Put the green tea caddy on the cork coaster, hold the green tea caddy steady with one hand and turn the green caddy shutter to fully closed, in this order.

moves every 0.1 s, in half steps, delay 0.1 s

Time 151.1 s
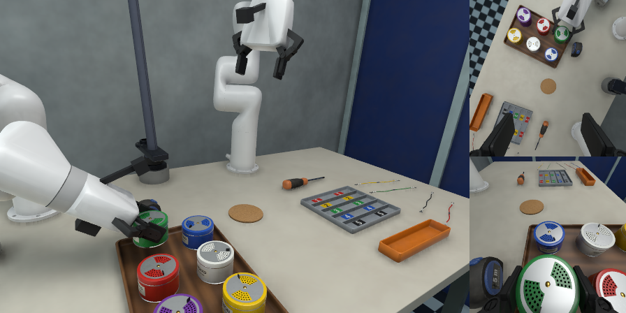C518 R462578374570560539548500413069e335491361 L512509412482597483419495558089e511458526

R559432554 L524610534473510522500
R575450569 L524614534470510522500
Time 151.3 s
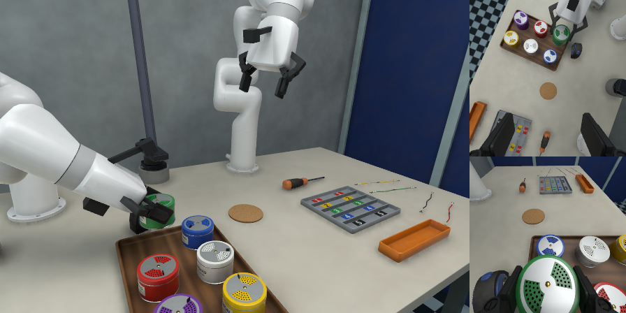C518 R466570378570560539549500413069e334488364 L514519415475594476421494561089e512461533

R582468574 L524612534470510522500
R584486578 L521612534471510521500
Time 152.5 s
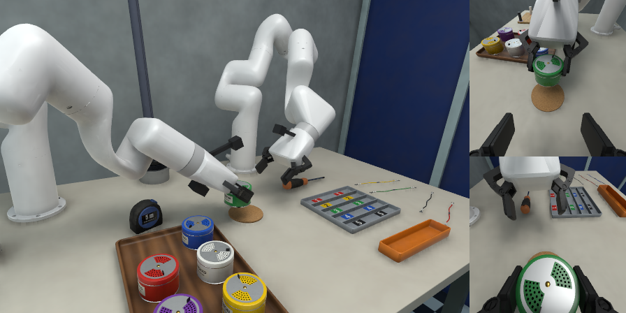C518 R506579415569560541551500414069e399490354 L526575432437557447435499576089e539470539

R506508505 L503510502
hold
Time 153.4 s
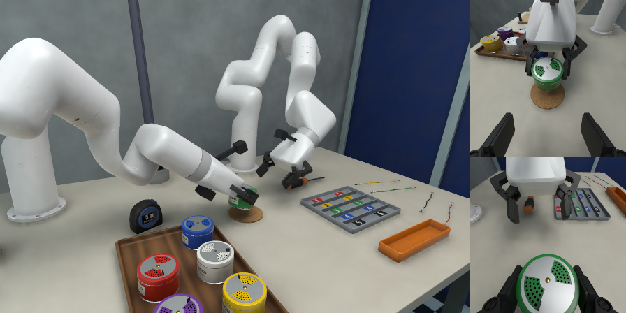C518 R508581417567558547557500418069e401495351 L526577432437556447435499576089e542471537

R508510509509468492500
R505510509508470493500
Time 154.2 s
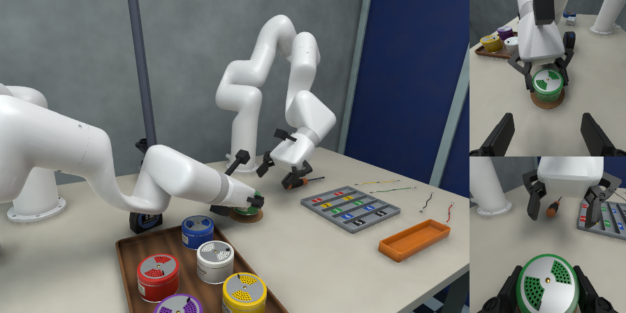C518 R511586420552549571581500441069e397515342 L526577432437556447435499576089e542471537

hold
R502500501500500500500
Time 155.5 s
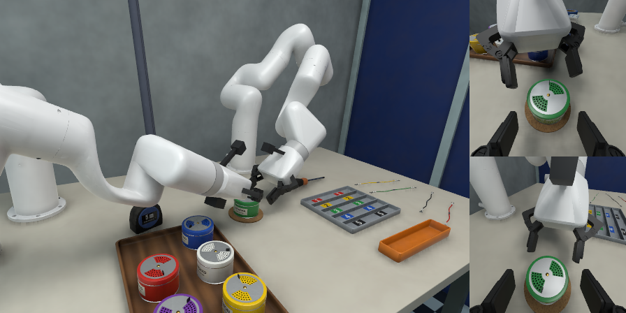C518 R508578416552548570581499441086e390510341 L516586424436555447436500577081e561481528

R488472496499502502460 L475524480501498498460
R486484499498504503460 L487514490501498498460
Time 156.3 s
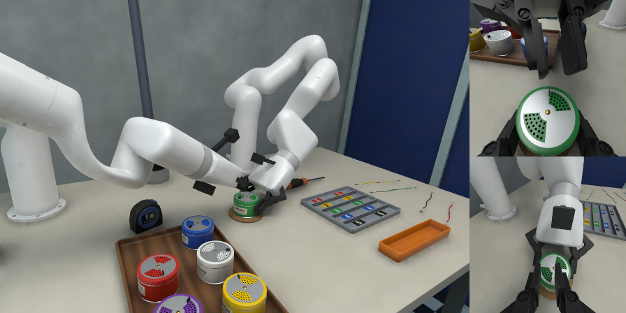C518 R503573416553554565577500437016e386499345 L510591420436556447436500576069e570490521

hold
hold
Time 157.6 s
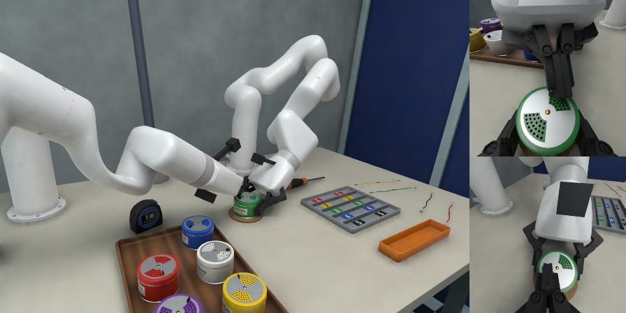C518 R504579417553556564577500436000e391500345 L510591419436556447436500577069e570490521

R513500477
R519500479
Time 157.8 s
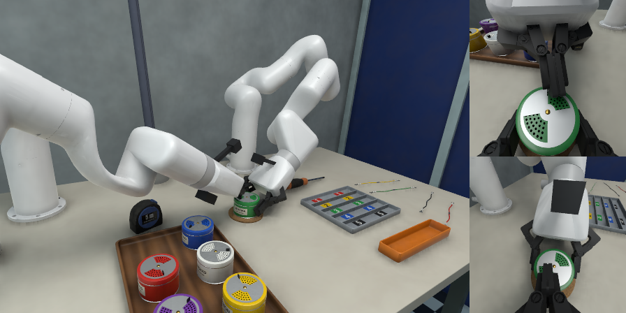C518 R505579416553556564577500436000e391501345 L510591419436556447436500576069e570490521

R522500484
R526500493
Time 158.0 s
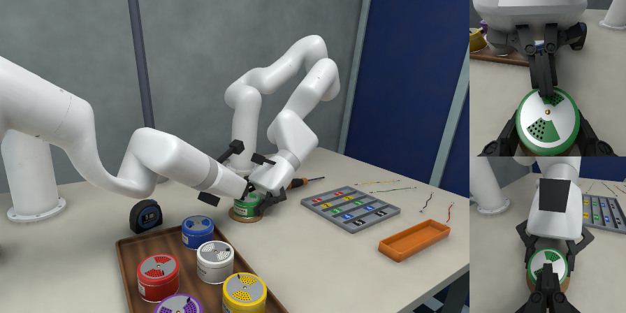C518 R506579414553556564577500436000e391501345 L511591419436556447436500576069e570490521

R524500498
R520500500
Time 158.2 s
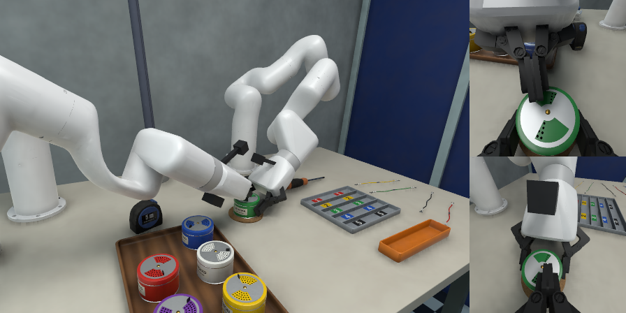C518 R509579413553556564577500436000e392502345 L511591419436556447436500576069e570490521

R513500503
R509500502
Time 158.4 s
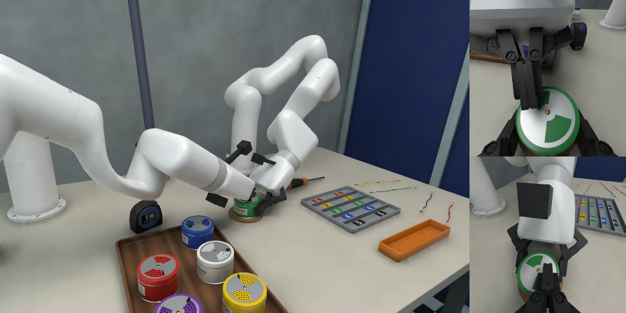C518 R511579413553556564577500436000e394502345 L511591419436556447436500576069e570490521

R505500504
R503500502
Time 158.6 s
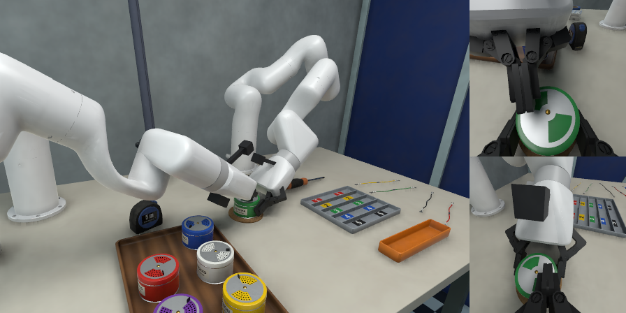C518 R511579413553556564577500436000e395502345 L511591419436556447436500576069e570490521

hold
hold
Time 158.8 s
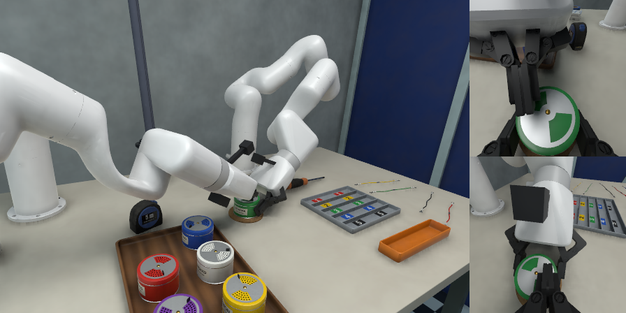C518 R512579414553556564577500436000e395502345 L511591419436556447436500576069e570490521

R498494499
R495488496 L500502500500500500520
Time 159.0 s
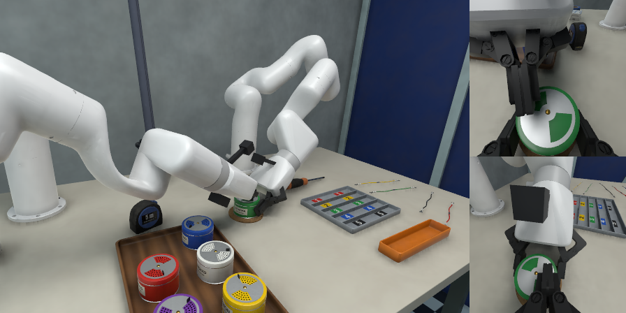C518 R512579414553556564577500436000e395502345 L511591419436556447436500576069e570490521

R490472487
R483462479
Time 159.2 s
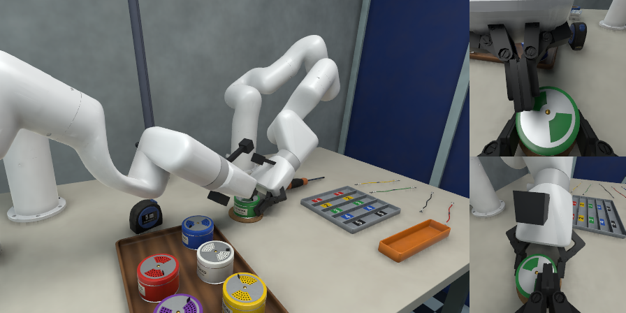C518 R511578413553556564577500436000e394502345 L511591419436556447436500576069e570490521

R481460472
R477470474502500501540
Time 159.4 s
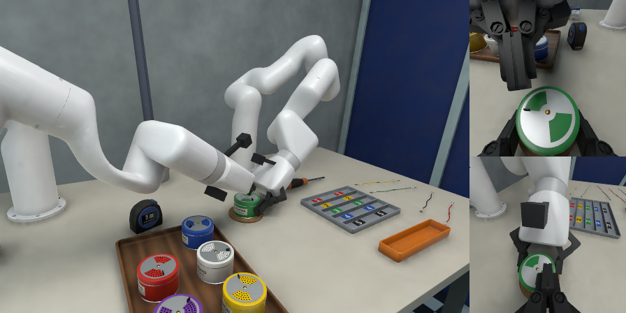C518 R509574411554556563577499436000e391500345 L511591419436556447436500576069e570490521

R478472473502500501540e460480502
R478474473500500500540e462482503 L499498502
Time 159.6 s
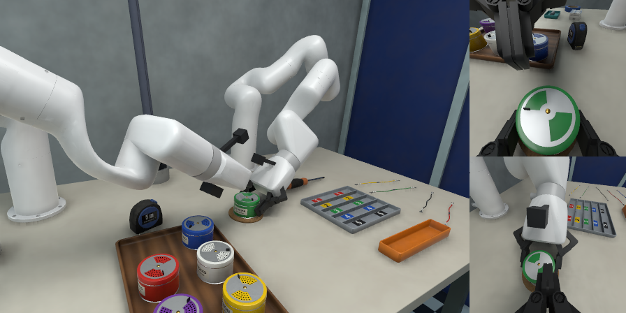C518 R507571408553556563577500436000e387498345 L511591419436556447436500576075e570490521

R481474475500498500540 L505490507
R480482477500498500540 L513480513
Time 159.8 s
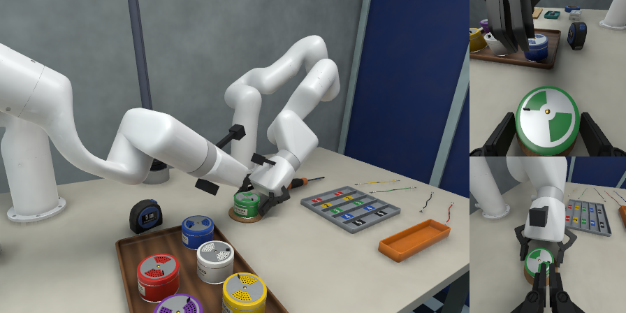C518 R505568405554556563577500436008e383496346 L511591420436556447436500576089e570490521

R482480478500500500540 L525466520
R482482481500500500540 L535456527
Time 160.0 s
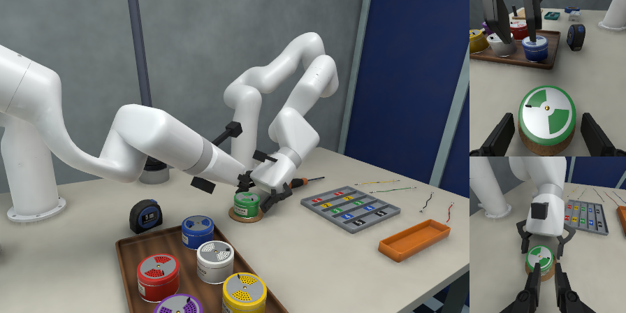C518 R503566403553556564577500436025e379495346 L512589421437556446435500576089e568488523

R486482482500500500540 L540450534500500500500
R486488482502500501540 L540446536e401438552
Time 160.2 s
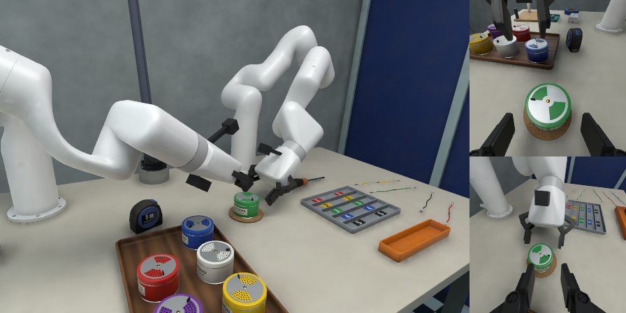C518 R502564401554556563577499436043e376494346 L516584424437556446435500576089e561482527

R488488486500500500540 L538448535
R490488487500500500533 L534454531
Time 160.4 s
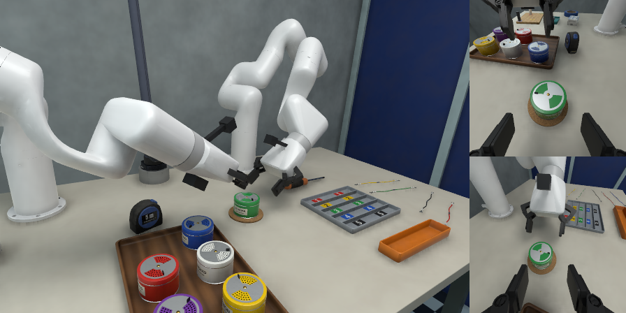C518 R500563400554556563576500436061e374494346 L520579427437557446435500576089e551475533

R493492492 L529462528
L524470521
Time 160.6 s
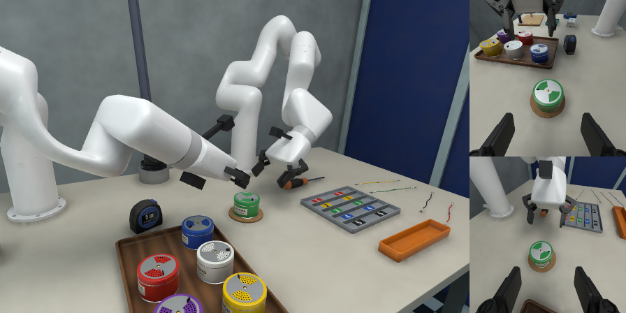C518 R499562398554556563577500436079e372494346 L523575430437557446435500576089e543472537

L515480514
R500500500
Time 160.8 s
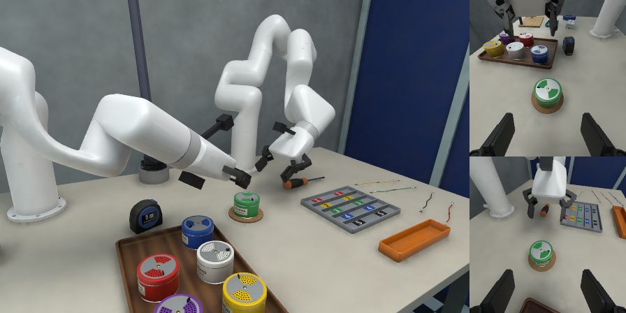C518 R499562398554556563577500436089e371494346 L526572432437556446435500576089e538471540

hold
hold
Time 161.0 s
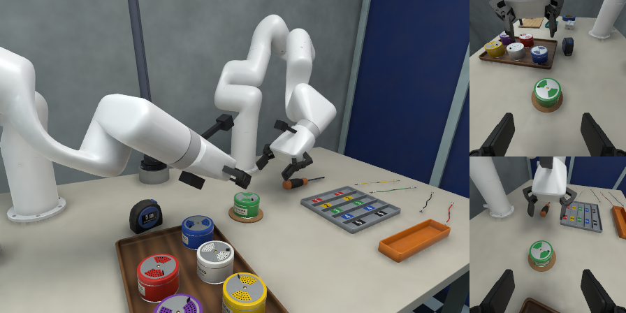C518 R499562398553556563577500436089e371494346 L526571433437556446435500576089e536470541

L501500498
hold
hold
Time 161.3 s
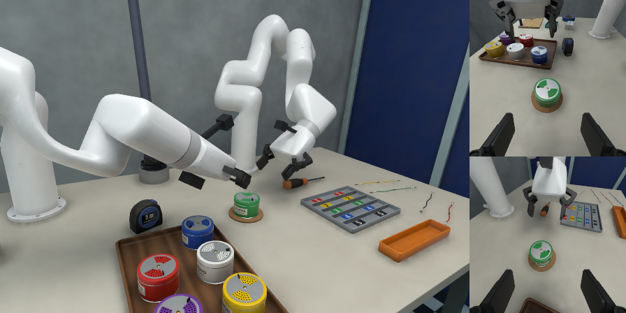C518 R499562398553556563577500436089e371494346 L526571432437556446435500576089e536471541

hold
hold
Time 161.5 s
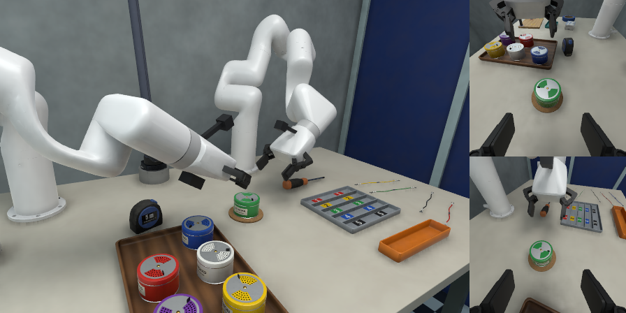C518 R499562398553556563577500436089e371494346 L526571432437556446435500576089e537471541

hold
hold
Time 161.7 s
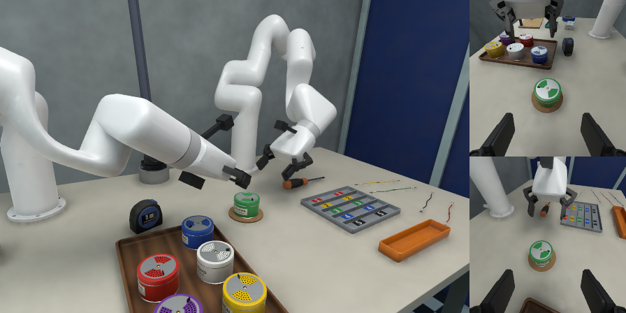C518 R499562398553556563577500436089e371494346 L526571432437556446435500576089e537470541

hold
hold
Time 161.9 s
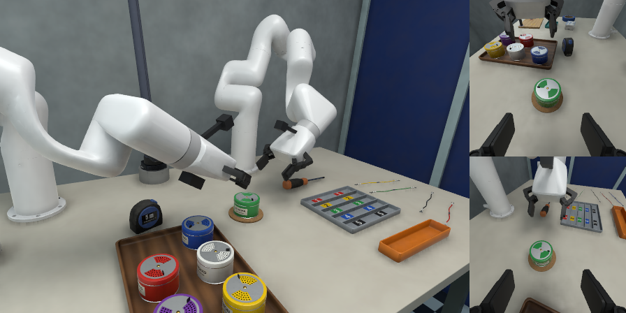C518 R499562398553556563577500436089e371494346 L526571432437556446435500576089e537470541

hold
hold
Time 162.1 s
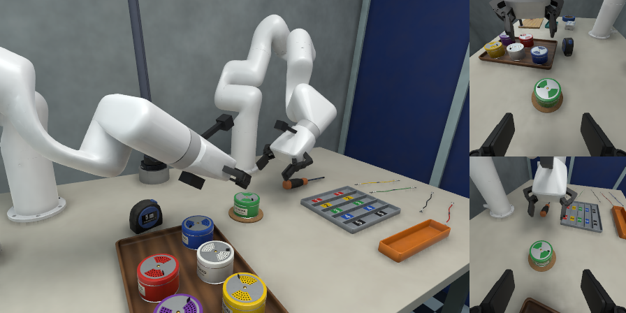C518 R499562398553556563577500436089e371494346 L526571432437556446435500576089e537470541

done
